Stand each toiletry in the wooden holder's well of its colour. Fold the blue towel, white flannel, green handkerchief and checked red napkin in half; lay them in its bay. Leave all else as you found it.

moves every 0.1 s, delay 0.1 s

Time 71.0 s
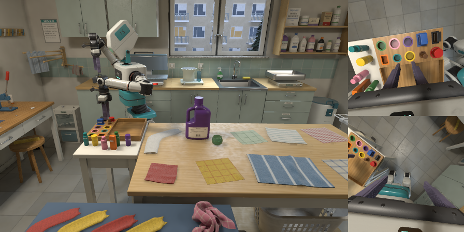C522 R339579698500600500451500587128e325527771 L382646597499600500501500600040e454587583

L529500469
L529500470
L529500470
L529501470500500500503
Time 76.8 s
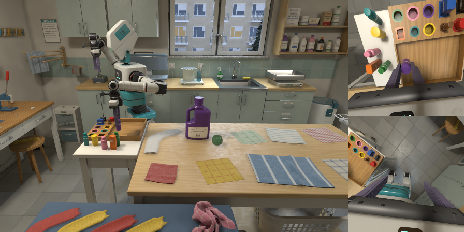C522 R339579698500600500451500587128e325527770 L404646576501600500500500600032e476589593

L464500523
L464500523
L465501523
L465501522
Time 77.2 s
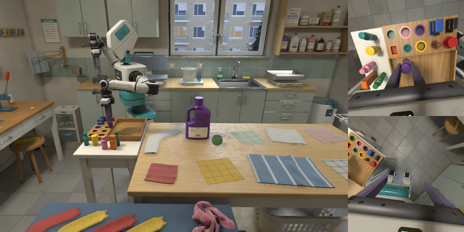C522 R339579698500600500451500587128e325527771 L388646586501600500500500600032e462588586

Re500500501 L464501522500501501500e464494490
L464500523
L466500522
L470502520
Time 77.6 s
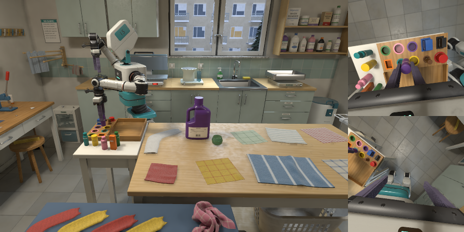C522 R339579698500600500451500587128e326527771 L372647596501600500501500600032e445586581

L475503517
L484506512
L491510507
L497510503
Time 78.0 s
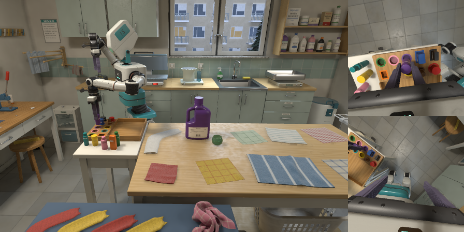C522 R339579698500600500451500587128e326527771 L361649604501600500501500600032e432585580

L499508500
L500505499
hold
hold
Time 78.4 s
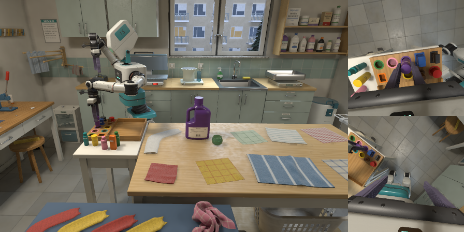C522 R339579698500600500451500587128e325527771 L360652604500600500501500600032e431587580

hold
L500501500
L500503500
L500504500
L500505500
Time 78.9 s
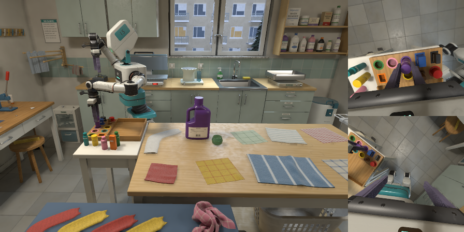C522 R339579698500600500451500587128e325527771 L360653604500600500501500600032e431587580

L500505500
L500505500
L500505500
L500505500
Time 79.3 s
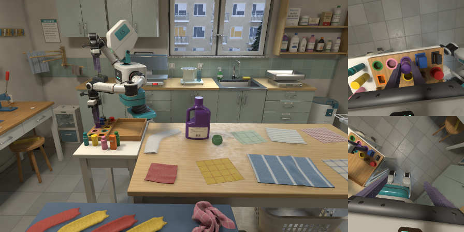C522 R339579698500600500451500587128e325527771 L360656604500600500501500600032e431588580

L500505500
L500505500
L500505500
L500506500
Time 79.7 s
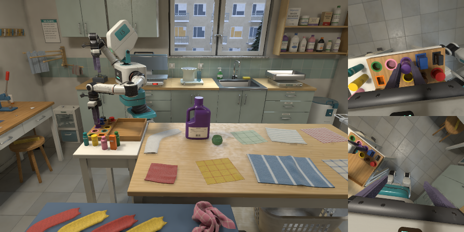C522 R339579698500600500451500587128e325527771 L360658604500600500501500600032e431588580

L500506500
L500505500
L500503500
hold
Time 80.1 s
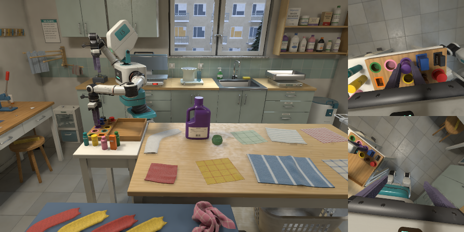C522 R339579698500600500451500587128e325527771 L360660604500600500501500600032e431589580

hold
L500500500
hold
hold
hold
L500500500500500500510
L500500500500500500509
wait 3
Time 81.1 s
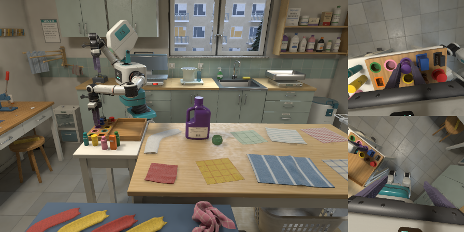C522 R339579698500600500451500587128e325527771 L360660604500600500501500600036e431589580

hold
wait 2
L500496500
L500491500
L500482500
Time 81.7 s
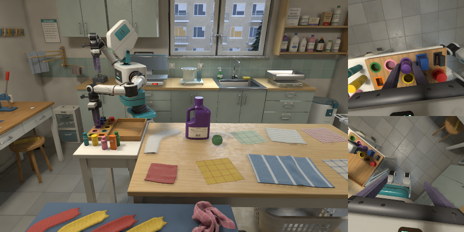C522 R339579698500600500451500587128e325527771 L360659604500600500501500600041e431589580

L500474499
L501471496
L502473490
L506484477
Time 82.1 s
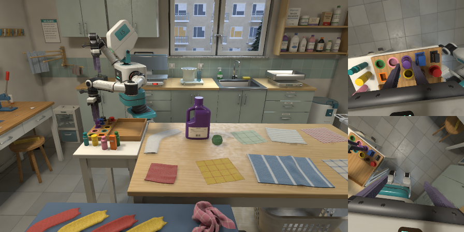C522 R339579698500600500451500587128e325527771 L360649604500600500501500600041e431586580

L509496466500500500503
L510501461
L509502460500500500504
L509502460
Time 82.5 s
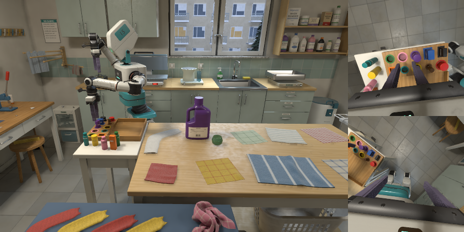C522 R339579698500600500451500587128e325527771 L364645590500600500501500600041e438586580

L510502461
L510502461
L509502461499499500500
L509502461e503498501
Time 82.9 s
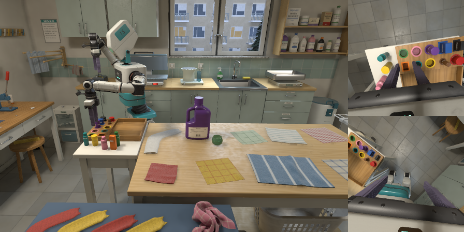C522 R339579698500600500451500587128e325527771 L368646573500600501501499600045e442587581

L509502463499500500503e501498500
L508502468e499498500
L506505474
L504508482
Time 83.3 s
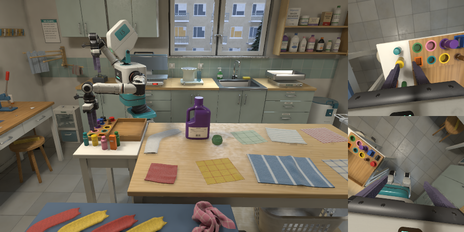C522 R339579698500600500451500587128e325527771 L372647557500600501501499600045e443586581

L502510490
L501510496
L500508499
L500504500
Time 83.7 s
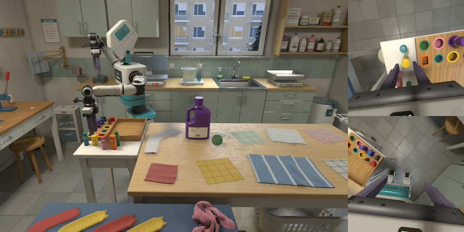C522 R339579698500600500451500587128e325527771 L373651551500600500501500600048e442587581

hold
hold
L500504500
L500508500
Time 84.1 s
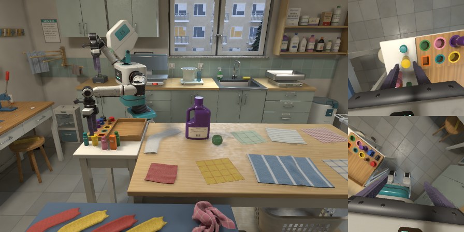C522 R339579698500600500451500587128e325527771 L373652551500600500501500600048e442587581

L500514500
L500517500
L499517500
L499515500
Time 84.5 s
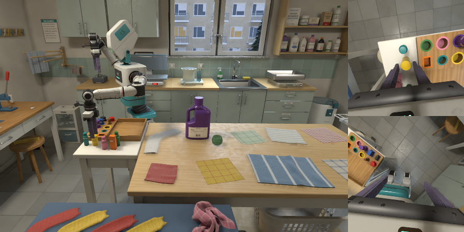C522 R339579698500600500451500587128e325527771 L373657551500600500501500600048e442589581

L500511500
L500507500
hold
hold
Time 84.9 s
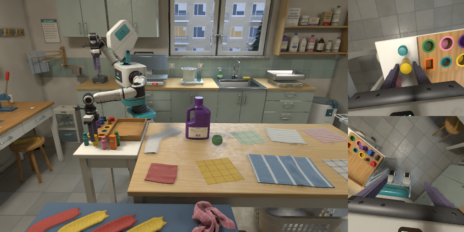C522 R339579698500600500451500587128e325527771 L373663551500600500501500600048e442590581

hold
L500500500500500500496
hold
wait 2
L500500500500500500496
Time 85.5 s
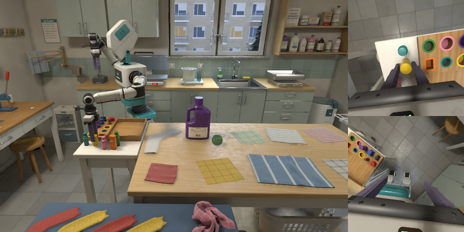C522 R339579698500600500451500587128e325527771 L373663551500600500501500600044e442590581

hold
L500500500500500500496
hold
L500500500500500500496
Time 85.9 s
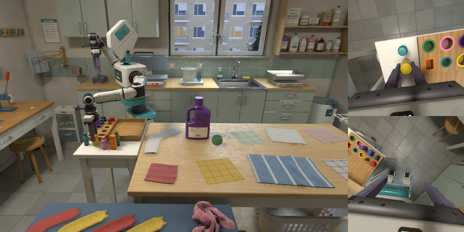C522 R339579698500600500451500587128e325527771 L373663551500600500501500600036e442590581

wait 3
L500495500
L500490500
L500482500
L500476501
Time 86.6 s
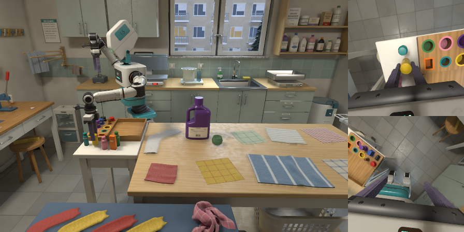C522 R339579698500600500451500587128e325527771 L373661551500600500501500600036e442589581

L501474506
L501477514
L502485525
L503494533
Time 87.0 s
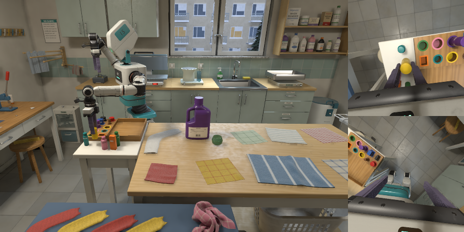C522 R339579698500600500451500587128e325527771 L373650554500600500501500600036e444587581

L503499537
L503500539
L503500539
L503500539
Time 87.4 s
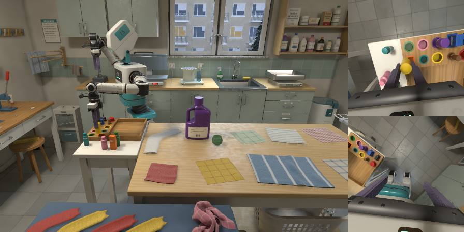C522 R339579698500600500451500587128e325527771 L374648570500600499501501600036e449587582

L503501539
L503500538
L503500538
L503500536
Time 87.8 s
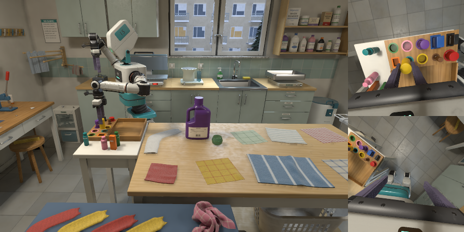C522 R339579698500600500451500587128e325527771 L376648587500600499501501600036e450588582

L502501531501500500500e498497500
L502503525e497496500
L501506517
L501509509
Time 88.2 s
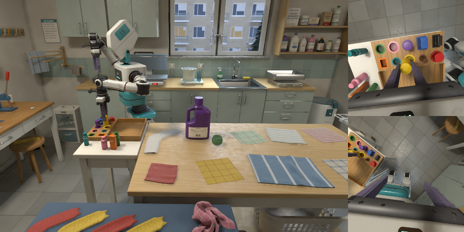C522 R339579698500600500451500587128e325527771 L377649601500600500500500600036e449587582

L500509504
L500507501
L500504500
hold
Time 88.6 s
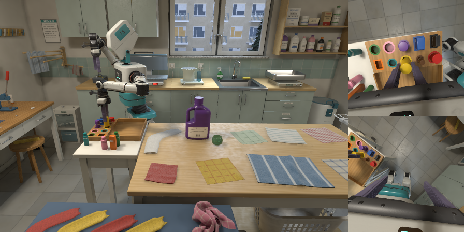C522 R339579698500600500451500587128e325527771 L377653604500600500500500600036e449587582

hold
hold
L500501500
L500503500
L500505500
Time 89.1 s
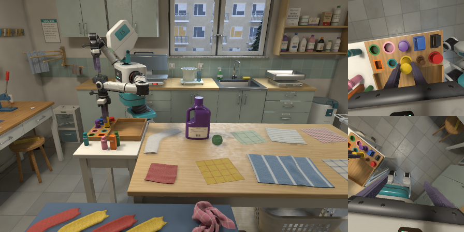C522 R339579698500600500451500587128e325527771 L377653604500600500500500600036e449588582

L500505500
L500505500
L500505500
L500505500
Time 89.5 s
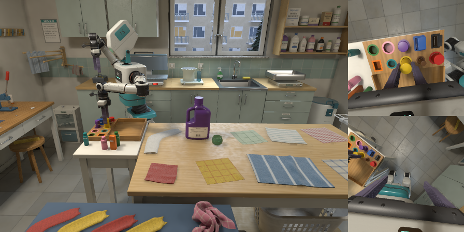C522 R339579698500600500451500587128e325527771 L377656604500600500501500600036e449588582

L500505500
L500506500
L500506500
L500505500
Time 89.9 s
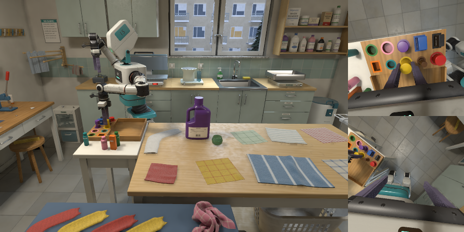C522 R339579698500600500451500587128e325527771 L377658604500600500500500600036e449589582

L500505500
L500505500
L500505500
L500504500
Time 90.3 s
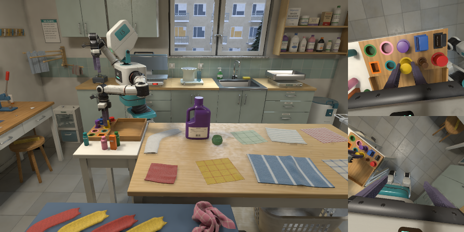C522 R339579698500600500451500587128e325527771 L377661604500600500500500600036e449589582

L500500500
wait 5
L500500500500500500510
L500500500500500500509
hold
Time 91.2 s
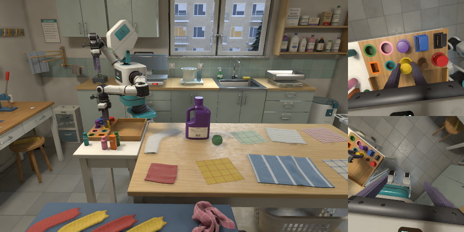C522 R339579698500600500451500587128e325527771 L377661604500600500500500600036e449589582

hold
hold
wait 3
L500495500
L500489500
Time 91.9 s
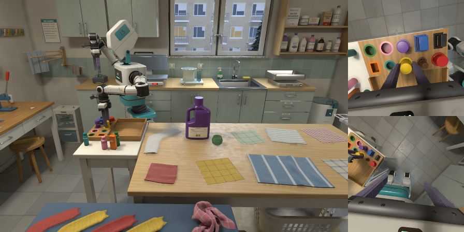C522 R339579698500600500451500587128e325527771 L377661604500600500501500600045e449589582

L500480500
L501473499
L502471495
L503473489
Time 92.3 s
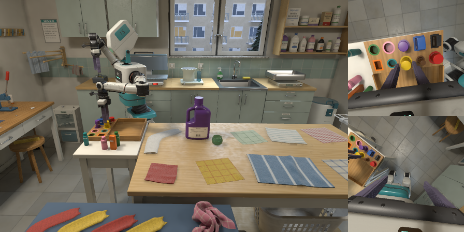C522 R339579698500600500451500587128e325527771 L377652604500600500501500600045e449588582

L505484477
L508495465
L509500460
L509501460
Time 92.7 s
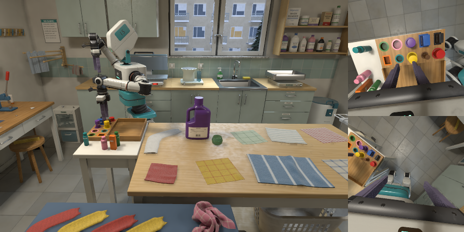C522 R339579698500600500451500587128e325527771 L380645594500600500501500600045e453587583

L509501460
L509500460
L509500461
L509500461
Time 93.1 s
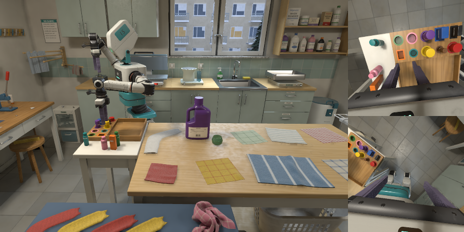C522 R339579698500600500451500587128e325527771 L384645576500600501501499600045e458587584

L509500460
L509500460
L508500461
L508500462
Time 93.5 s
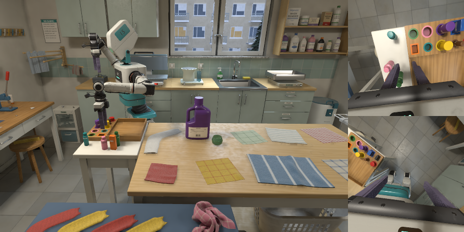C522 R339579698500600500451500587128e325527771 L388645559500600501501499600045e457588584

L507500466
L506501471
L505503479e495497499
L503506486
